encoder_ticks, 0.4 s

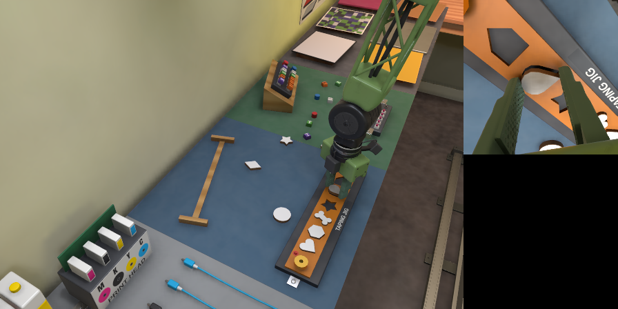R joints 7 29 141 0 10 112, 552 -62 28, -1 0 -100, -87 50 1, 39. Torso joints 602. Base. Camera 449 649 753, 37 -65 -67, -87 -50 -1
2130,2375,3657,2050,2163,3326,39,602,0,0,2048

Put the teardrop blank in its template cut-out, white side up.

2130,2383,3660,2051,2151,3325,1,602,0,0,2048
